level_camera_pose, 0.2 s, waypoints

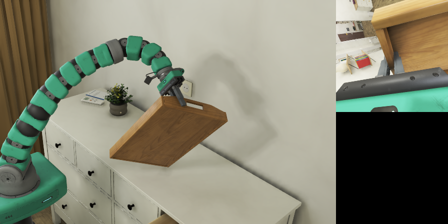R 81 672 1344, 45 60 -66, -48 79 38, 11. Camera 1152, 2 47 88, 100 -5 0
R520668586545560434452579538011

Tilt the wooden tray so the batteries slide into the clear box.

R528664577548559435447578532000
